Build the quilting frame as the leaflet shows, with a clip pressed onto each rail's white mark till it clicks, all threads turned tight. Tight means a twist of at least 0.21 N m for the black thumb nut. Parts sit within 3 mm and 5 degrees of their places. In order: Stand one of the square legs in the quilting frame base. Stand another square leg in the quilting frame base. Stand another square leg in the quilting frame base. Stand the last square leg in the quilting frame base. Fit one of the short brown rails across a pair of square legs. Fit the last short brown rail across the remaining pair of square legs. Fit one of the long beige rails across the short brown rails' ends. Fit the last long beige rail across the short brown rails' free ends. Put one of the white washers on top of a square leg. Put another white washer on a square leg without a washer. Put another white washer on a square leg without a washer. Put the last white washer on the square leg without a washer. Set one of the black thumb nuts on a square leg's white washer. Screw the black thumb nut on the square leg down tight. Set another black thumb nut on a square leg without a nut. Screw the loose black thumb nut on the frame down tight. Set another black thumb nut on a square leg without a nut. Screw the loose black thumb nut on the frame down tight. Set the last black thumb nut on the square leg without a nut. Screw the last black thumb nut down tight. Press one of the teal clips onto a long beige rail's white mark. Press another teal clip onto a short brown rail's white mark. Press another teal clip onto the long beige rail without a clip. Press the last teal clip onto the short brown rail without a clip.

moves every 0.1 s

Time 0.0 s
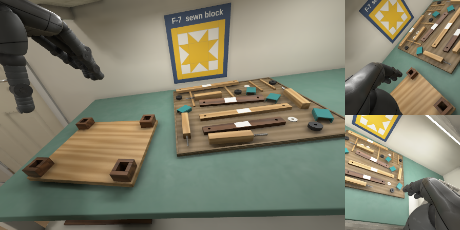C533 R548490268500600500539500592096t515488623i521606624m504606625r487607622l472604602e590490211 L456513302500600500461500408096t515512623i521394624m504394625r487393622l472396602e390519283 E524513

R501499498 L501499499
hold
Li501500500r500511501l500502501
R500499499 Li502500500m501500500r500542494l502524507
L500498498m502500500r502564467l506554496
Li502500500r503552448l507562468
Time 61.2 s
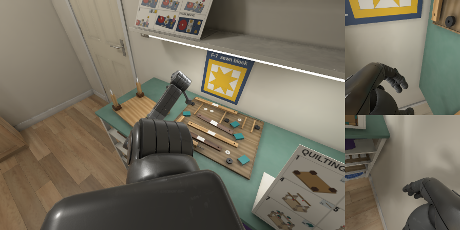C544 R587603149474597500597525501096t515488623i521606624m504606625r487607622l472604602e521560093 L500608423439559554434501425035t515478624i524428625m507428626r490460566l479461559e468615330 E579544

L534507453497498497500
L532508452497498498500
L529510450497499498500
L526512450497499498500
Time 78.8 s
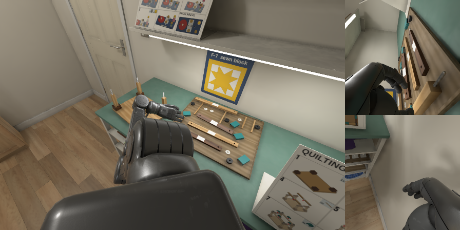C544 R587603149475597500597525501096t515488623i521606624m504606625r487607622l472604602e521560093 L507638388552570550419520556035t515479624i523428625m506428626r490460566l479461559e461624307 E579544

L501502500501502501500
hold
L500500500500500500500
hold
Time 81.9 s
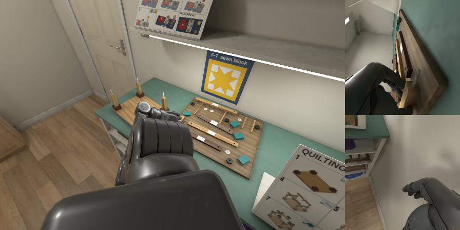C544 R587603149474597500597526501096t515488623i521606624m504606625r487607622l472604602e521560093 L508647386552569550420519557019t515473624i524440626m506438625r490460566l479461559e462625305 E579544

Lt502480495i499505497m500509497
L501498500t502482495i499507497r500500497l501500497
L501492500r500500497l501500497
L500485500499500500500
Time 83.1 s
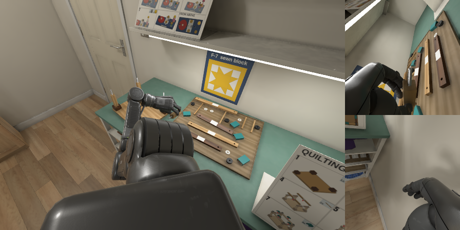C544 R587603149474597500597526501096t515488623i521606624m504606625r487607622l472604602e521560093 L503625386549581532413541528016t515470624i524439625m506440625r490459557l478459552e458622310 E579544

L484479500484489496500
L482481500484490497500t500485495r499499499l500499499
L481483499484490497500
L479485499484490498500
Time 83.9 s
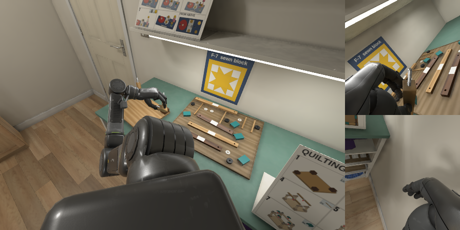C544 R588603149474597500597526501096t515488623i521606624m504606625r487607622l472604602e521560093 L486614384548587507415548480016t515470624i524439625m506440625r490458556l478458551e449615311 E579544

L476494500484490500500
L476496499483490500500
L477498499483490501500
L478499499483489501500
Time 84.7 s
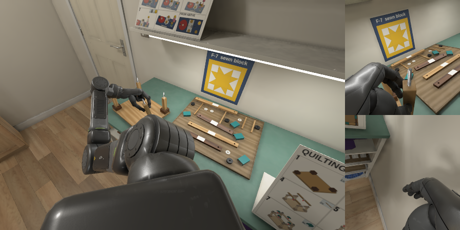C544 R588603149474597500597526501096t515488623i521606624m504606625r487607622l472604602e522560093 L467614383550584480427529438016t515470624i524439625m506440625r490458556l478458551e440607310 E579544

L479507499483490499500
L480508499483490499500
L481511499484489499500
L482514499484489499500t502485496i498508497r500499500
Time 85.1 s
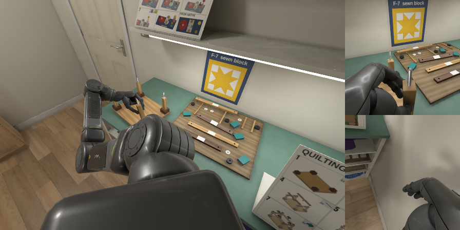C544 R588603149474597500597526501096t515488623i521606624m504606625r487607622l472604602e522560093 L458618382555577469438513423016t515470624i524439625m506440625r490458556l478458551e436604310 E579544

L486519500484490500500
L490520500485491500500
L496512500490494500500
L499504500
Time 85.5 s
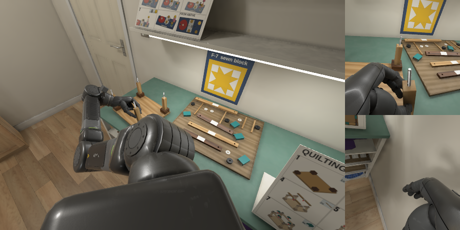C544 R588603149474597500597526501096t515488623i521606624m504606625r487607622l472604602e522560093 L455624382560570462447499416016t515470624i524439625m506440625r490457556l478458551e436603309 E579544

hold
L501499500
hold
L502499499502499502500
L503497498506497504500
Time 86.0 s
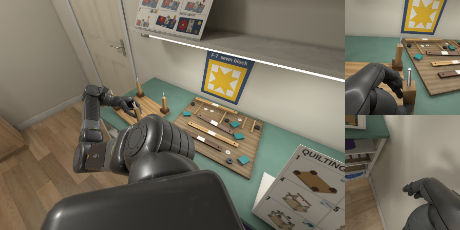C544 R588603149474597500597526501096t515488623i521606624m504606625r487607622l472604602e522560093 L455624382559571462447499415016t515470624i524439625m506440625r490457556l478458551e435603309 E579544

L503496497507496504500
L503497498504497502500
L502499499
hold
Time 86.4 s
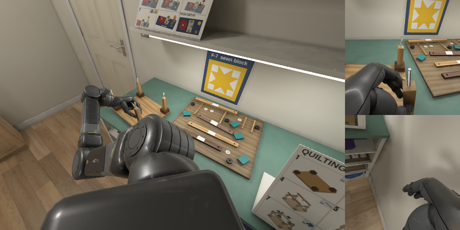C544 R588603149474597500597526501096t515488623i521606624m504606625r487607622l472604602e522560093 L455623381558576469450503413016t515470624i524439625m506440625r490457556l478458551e436605305 E579544

hold
hold
L500501501503500503500
L499503501505499506500
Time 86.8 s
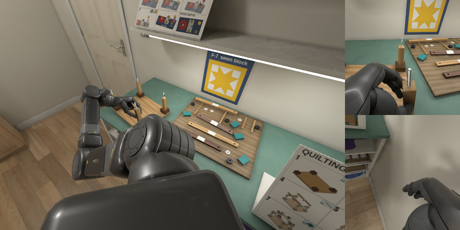C544 R588603149475597500597525501096t515488623i521606624m504606625r487607622l472604602e522560093 L455624382556578471450504413016t515470624i524439625m506440625r490457556l478458551e436605305 E579544

L500505501505499506500
L501505501504500504500
L501506501
L501505500
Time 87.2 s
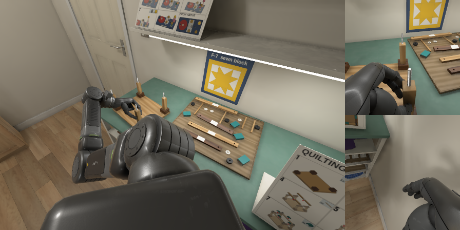C544 R588603149474597500597526501096t515488623i521606624m504606625r487607622l472604602e522560093 L455627382552581475450505413016t515470624i524439625m506440625r490457556l478458551e436607303 E579544

L501505500e503504500
L501503500e503503501
hold
L501500500
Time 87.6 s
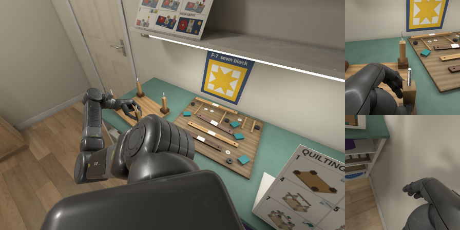C544 R588603149475597500597525501096t515488623i521606624m504606625r487607622l472604602e522560093 L454628382552581475450505413016t515470624i524439625m506440625r490457556l478458551e437608303 E579544

hold
hold
hold
L501506500
L501512500t501485496m500509496
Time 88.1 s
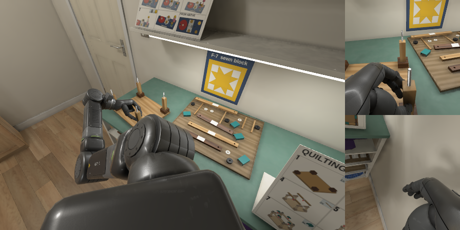C544 R588603149474597500597526501096t515488623i521606624m504606625r487607622l472604602e522560093 L455629382552581475450505413016t515470624i524439625m506440625r490457556l478458551e437608303 E579544

L501515500
L500511500
L501506500500499500500
L501502500
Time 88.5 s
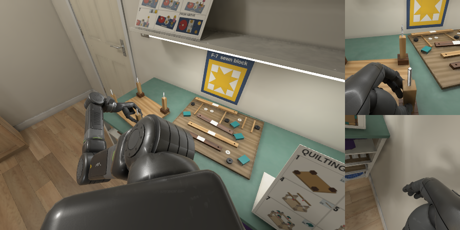C544 R588603149474597500597526501096t515488623i521606624m504606625r487607622l472604602e522560093 L454633382553581475451506413016t515470624i524439625m506440625r490457556l478458551e438609303 E579544

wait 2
Lt500492498i499504499m500504498
Lt499500500i500501500m500501500
Lt500501500i500499500m500499500
Lt500502500i500498500m500498500
Lt500502500i500498500m500497500
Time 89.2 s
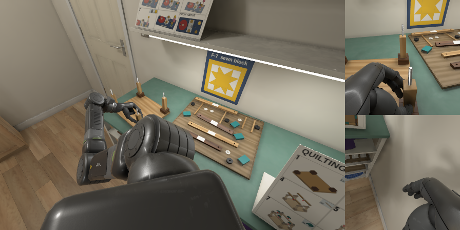C544 R588603149474597500597526501096t515488623i521606624m504606625r487607622l472604602e522560093 L454634382553581475451505413018t515472624i524438625m506440625r490457556l478458551e438609302 E579544

Lt500503500i500497500m500496500
Lt500506500i500493500m500491500r500500503l500501503
Lt500504500r500501504
Li500495500r500502507l501502506
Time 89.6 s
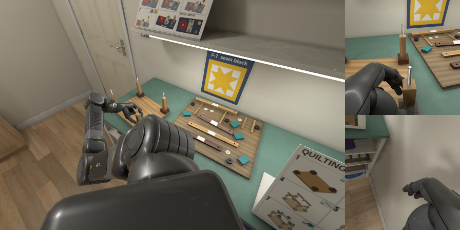C544 R588603149474597500597526501096t515488623i521606624m504606625r487607622l472604602e522560093 L455634382553581475451505413031t515477624i524431625m506431625r490458558l478459553e438609302 E579544

Ll501501503
L501494500r500499503
L501486500r500500502l500500502
L501479500r500500502
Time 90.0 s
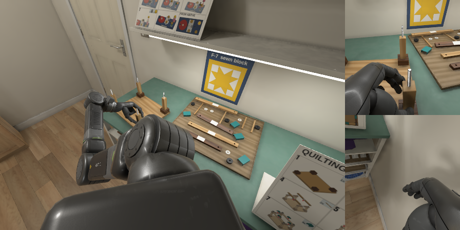C544 R588603149475597500597525501096t515488623i521606624m504606625r487607622l472604602e522560093 L455633382553581475451505413033t515478624i524429625m506429625r490459563l478460556e438609302 E579544

L501476501
L501476501l500500501
L501476500r500501501
L501473500
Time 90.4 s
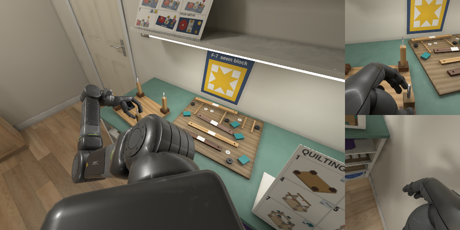C544 R588603149474597500597525501096t515488623i521606624m504606625r487607622l472604602e522560093 L454622382553581475451505413033t515478624i524429625m506429625r490459565l478460558e436606303 E579544

L501467500
L511466502501500501500l501501501
L528470503501501504500
L545478505502501506500
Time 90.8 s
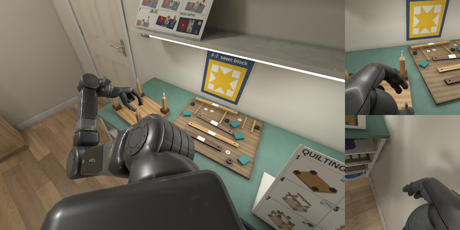C544 R588603149475597500597525501096t515488623i521606624m504606625r487607622l472604602e522560093 L459610383551583476451505413033t515478624i524429625m506429625r490460566l479461559e433602305 E579544

L554487504503501507500
L557494502504500507500e510509507
L558497499504501508500e511509508
L558499496504501508500
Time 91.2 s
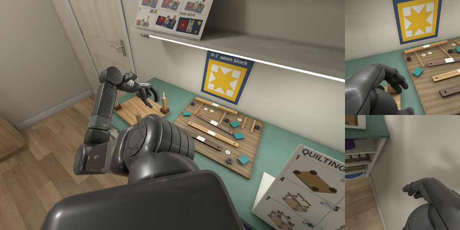C544 R588603149474597500597526501096t515488623i521606624m504606625r487607622l472604602e522560093 L481607383541589480449504414033t515478624i524429625m506429625r490460566l479461559e436605308 E579544

L557501494505501509500
L557504491505501509500
L557506488505501510500
L555509485505501510500
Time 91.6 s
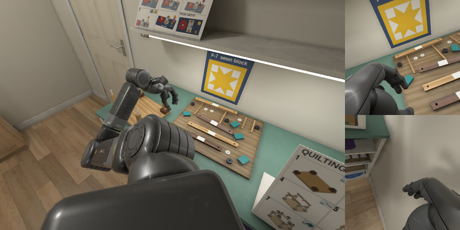C544 R588603149474597500597526501096t515488623i521606624m504606625r487607622l472604602e521560093 L503608380529595485448503415033t515478624i524429625m506429625r490460566l479461559e440606313 E579544

L554512483505501510500
L551516480505501509500
L549520478505502509500
L545526476505502509500
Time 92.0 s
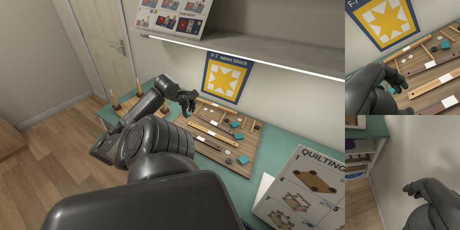C544 R588603149474597500597526501096t515488623i521606624m504606625r487607622l472604602e521560093 L523615372515599492446501416033t515478624i524429625m506429625r490460566l479461559e444607320 E579544

L540532475505501508500
L533538476504501507500
L525542480503501507500
L516540486503501506500
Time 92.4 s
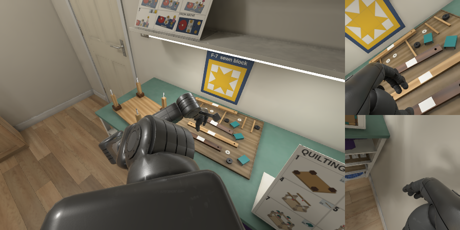C544 R587603149474597500597526501096t515488623i521606624m504606625r487607622l472604602e521560093 L536630363504600498444500417033t515478624i524429625m506429625r490460566l479461559e450610323 E579544

L508534492502501504500
L504524496501500502500
hold
hold
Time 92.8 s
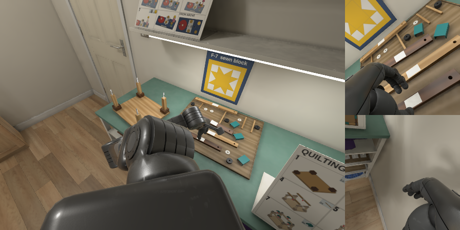C544 R587603149475597500597525501096t515488623i521606624m504606625r487607622l472604602e521560093 L538640360500600500444500417033t515478624i524429625m506429625r490460566l479461559e451613320 E579544

hold
L500500501
L500501501
L501507501
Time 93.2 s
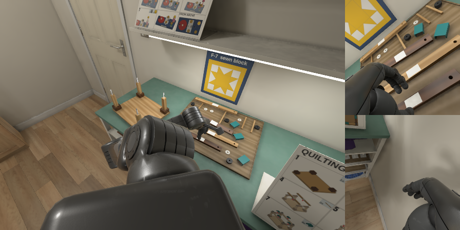C544 R587603149474597500597526501096t515488623i521606624m504606625r487607622l472604602e521560093 L538641360500600500444500417033t515478624i524429625m506429625r490460566l479461559e451612320 E579544

L502514502501501501500
L502517502
L501516501500500500500
L501512500
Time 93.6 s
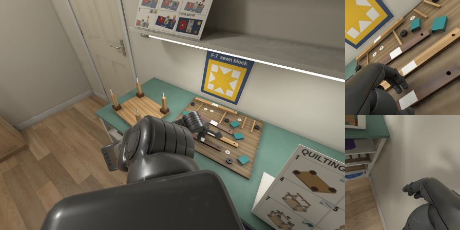C544 R587603149474597500597526501096t515488623i521606624m504606625r487607622l472604602e521560093 L538647361500600500444500417033t515478624i524429625m506429625r490460566l479461559e451614318 E579544

L501510500
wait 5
L500501501
Lt501500500
hold
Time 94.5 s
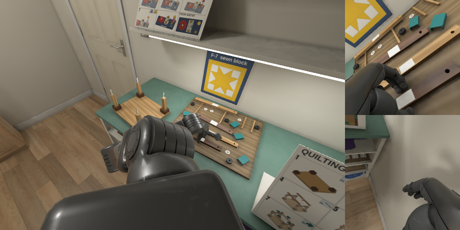C544 R587604149474597500597526501096t515488623i521606624m504606625r487607622l472604602e521560093 L538649361500600500444500417033t515478624i524429625m506429625r490460566l479461559e451614316 E579544

hold
Lt500495500i500504500m500504500
hold
Li500504500
Lt500494500i500504500m500504501
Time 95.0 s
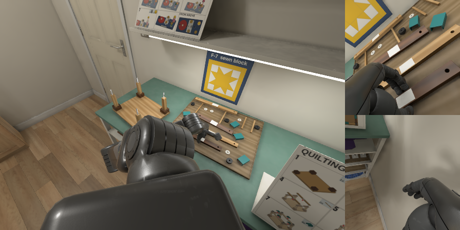C544 R587604149474597500597525501096t515488623i521606624m504606625r487607622l472604602e521560093 L538649361500600500444500417027t515475625i524433625m506433625r490460566l479461559e451614317 E579544

Lt500495500i500504500
Lt500494500i500505500m500504500
Lt500495499i500505500m500506499
Lt500496499i500501500m500501499
Lt500490498i499502499m500503499r500500499l500500499
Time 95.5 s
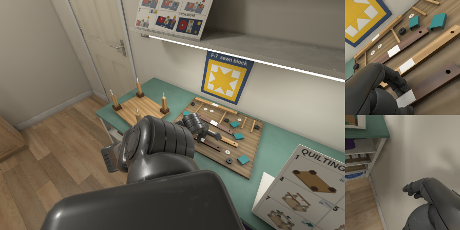C544 R587604149474597500597526501096t515488623i521606624m504606625r487607622l472604602e521560093 L538649361500600500444500417023t515475625i524437626m506437626r490460566l479461559e451614317 E579544

Lt501483496i499505498m500505498r500500497l500500497
Lt502479494i499507497m500507497l501500497
Lt502481495i499507498r500500497l501499497
L501497501i499508498m500508497r500500497l501499498
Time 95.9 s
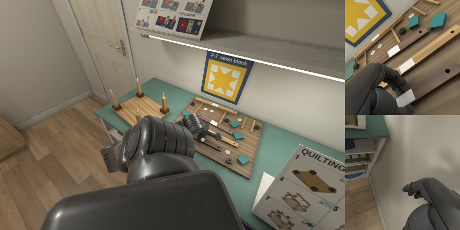C544 R587604149474597500597526501096t515488623i521606624m504606625r487607622l472604602e521560093 L538649361500600500444500417021t515473625i524437625m506437625r490460563l479461556e451614317 E579544

L501490501l501499498
L501480502500499500500r500500497l500500498
L501472503500498500500l500500498e502494513
L498464510500495500500r500499497l500500498e504493518
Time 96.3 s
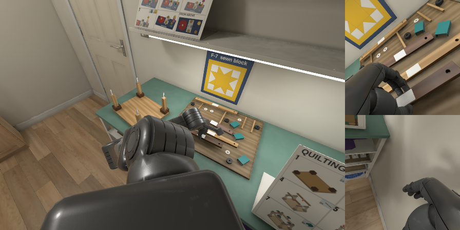C544 R587603149474597500597526501096t515488623i521606624m504606625r487607622l472604602e521560093 L538640362500600500445500416021t515473625i524437625m507436625r490460560l479460553e451613319 E579544

L495458521500492500500e508492523
L490458531500490500500r500499498l500499498
L486461539500488501500
L482466543500487501500
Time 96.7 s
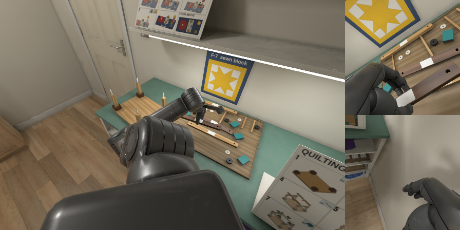C544 R587603149474597500597526501096t515488623i521606624m504606625r487607622l472604602e521560093 L534626372500600500456500410021t515473625i524437625m507436625r490459557l478459552e455609328 E579544

L479471546500486500500r500499499l500499499
L475475546500486500500
L472478546500485501500
L469480545501484501500r499498499e501487514
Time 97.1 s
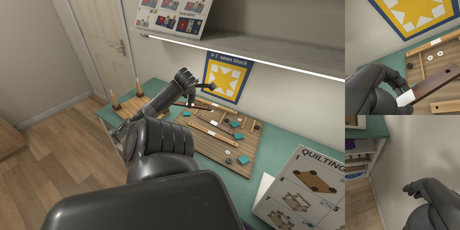C544 R587603149475597500597525501096t515488623i521606624m504606625r487607622l472604602e521560093 L522614393500600499478499402021t515473625i524437625m507436625r490458556l478458551e458606335 E579544

L468483543501484501500e499488512
L465485542501484500500e499489510
L462487540500483500500
L459488539500483501500
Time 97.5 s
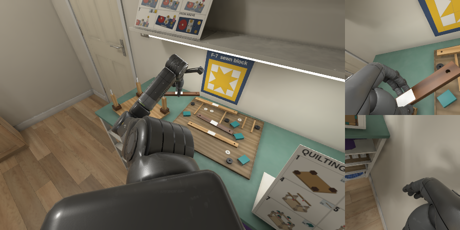C544 R587603149474597500597525501096t515488623i521606624m504606625r487607622l472604602e521560093 L507608410500600499501499400021t515473625i524437625m507436625r490457556l478458551e458601340 E579544

L458490537501483501500
L456491535501483501500
L454492532501482501500
L452493529501483501500e497488507
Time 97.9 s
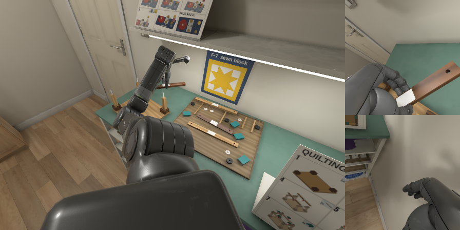C544 R587603149475597500597525501096t515488623i521606624m504606625r487607622l472604602e521560093 L489605424500600500525499403021t515472625i524437625m507436625r490457556l478458551e459597343 E579544

L450495528501483501500e495487506
L449496525501483501500
L448496522501484501500
L447497519501484501500
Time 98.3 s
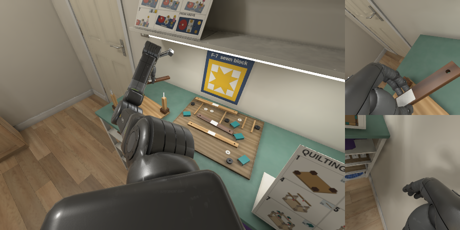C544 R587603149475597500597525501096t515488623i521606624m504606625r487607622l472604602e521560093 L468604434500600499546499411021t515472625i524437625m507436625r490457556l478458551e458592346 E579544

L446498517501485501500
L445500513500486501500
L444500511500487501500e493486503
L444502508501488502500e491486502
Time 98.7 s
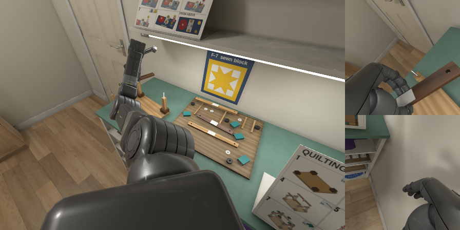C544 R587603149474597500597526501096t515488623i521606624m504606625r487607622l472604602e521560093 L446604440501600499562499422021t515472625i524437625m507436625r490457556l478458551e457586348 E579544

L446503505501488502500e492487501
L452506501501490501500
L465509499501493501500
L478508499501496502500
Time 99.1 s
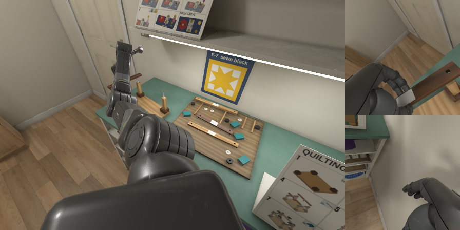C544 R588603149475597500597525501096t515488623i521606624m504606625r487607622l472604602e521560093 L428608441500600499571499430021t515472625i524437625m507436625r490457556l478458551e454582349 E579544

L491503499
hold
hold
hold
hold
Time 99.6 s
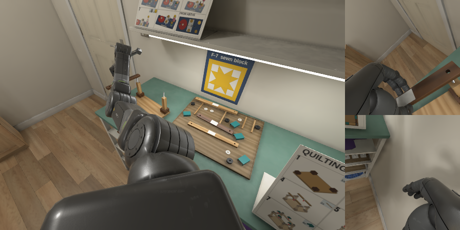C544 R588603149475597500597525501096t515488623i521606624m504606625r487607622l472604602e521560093 L427608441499600500572501430021t515472625i524437625m507436625r490457556l478458551e454582348 E579544

hold
hold
L502497498
hold
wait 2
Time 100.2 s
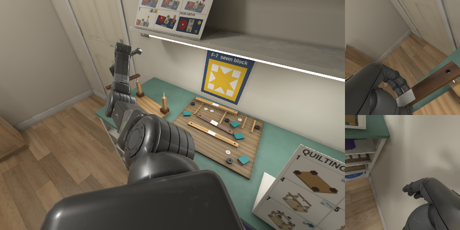C544 R588603149475597500597525501096t515488623i521606624m504606625r487607622l472604602e521560093 L427608441499600500572501430021t515472625i524437625m507436625r490457556l478458551e454583348 E579544

L501501499500499499500
L501502498501498499500t503483495i498509497
L501504498
L501504498
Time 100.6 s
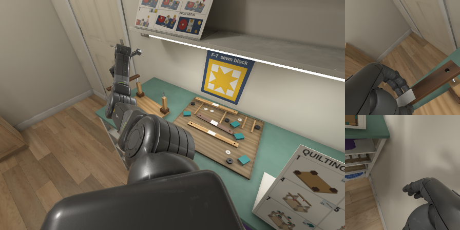C544 R588603149475597500597525501096t515488623i521606624m504606625r487607622l472604602e521560093 L427610440500600501573501432021t516473625i524437625m507437625r490457556l478458551e454583348 E579544

L501504499
L501505499
hold
hold
hold
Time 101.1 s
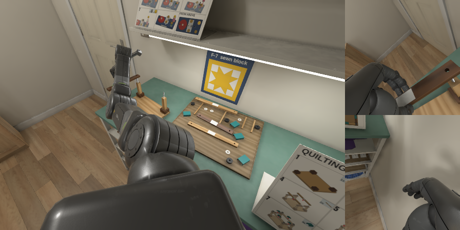C544 R588603149474597500597526501096t515488623i521606624m504606625r487607622l472604602e521560093 L427610441500600501573501431021t516473625i524437625m507437625r490457556l478458551e454584348 E579544

L501499500
L501495500
L501495500
hold
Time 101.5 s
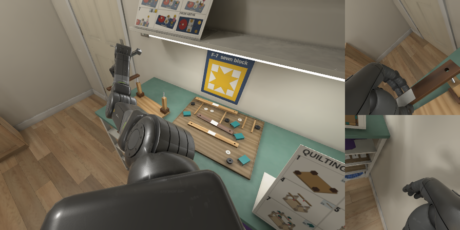C544 R588603149475597500597525501096t515488623i521606624m504606625r487607622l472604602e521560093 L427609440500600501573500432021t516473625i524437625m507437625r490457556l478458551e454583348 E579544

hold
hold
Lt501483495
L501498499500501500500
L501498499499504500500
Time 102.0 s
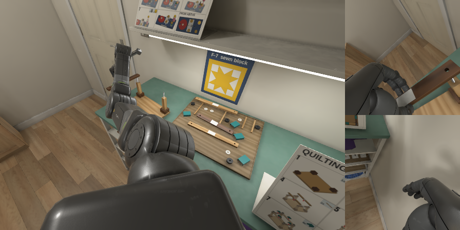C544 R588603149475597500597525501096t515488623i521606624m504606625r487607622l472604602e521560093 L427609440500600501573500431021t516473625i524437625m507437625r490457556l478458551e454583348 E579544

L501500499499504500500
L502502499
L502504499
L502503500
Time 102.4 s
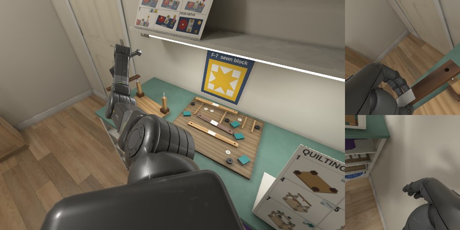C544 R588603149475597500597525501096t515488623i521606624m504606625r487607622l472604602e521560093 L427610440500600500570500429021t516473625i524437625m507437625r490457556l478458551e453584348 E579544

L501502500
hold
hold
Lt500483495
